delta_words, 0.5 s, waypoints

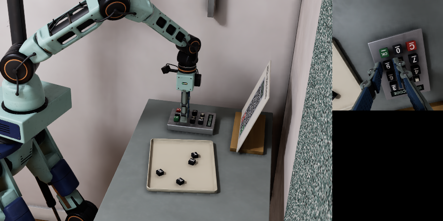R 97 1010 1759, 0 100 0, 17 -1 99, 27. Base. Camera 1067, 1 49 87, 100 -3 0

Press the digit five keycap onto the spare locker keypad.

R left 2 up 15 near 4 ccw 1 open 3
